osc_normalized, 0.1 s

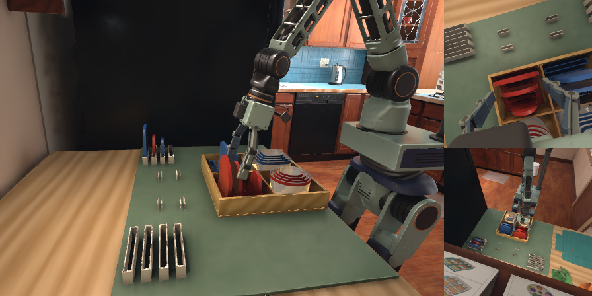R 529 81 114, 27 0 -96, 1 -100 0, 117. Base. Camera 718 786 408, -20 -93 -32, -98 19 4

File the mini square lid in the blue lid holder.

[0.024, -0.048, 0.127, 0.000, 0.000, 0.000, -0.70, 0.000, 0.000, 0.000]
